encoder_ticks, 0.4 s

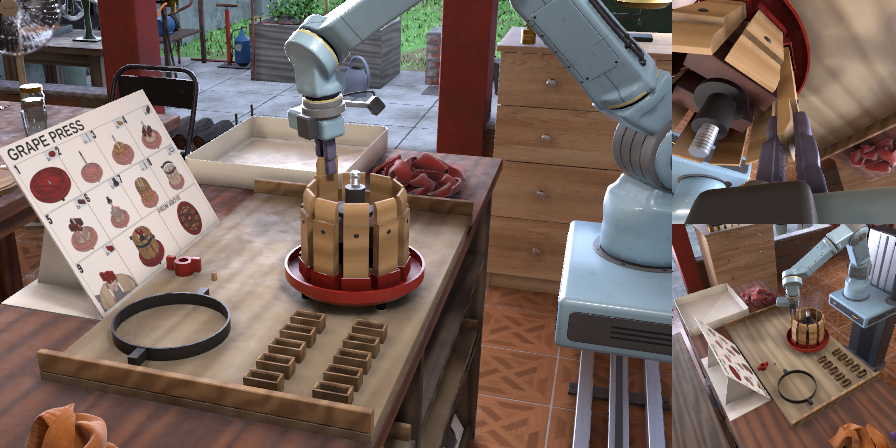R joints -36 39 -39 97 5 67 -83, 568 80 204, -6 -8 -100, 81 -59 0, 8. Torso joints 582. Base. Camera 167 1302 621, 28 -88 -37, -95 -30 0
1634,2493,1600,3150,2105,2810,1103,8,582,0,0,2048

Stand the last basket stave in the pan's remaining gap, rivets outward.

1641,2517,1611,3160,2126,2777,1112,0,582,0,0,2048
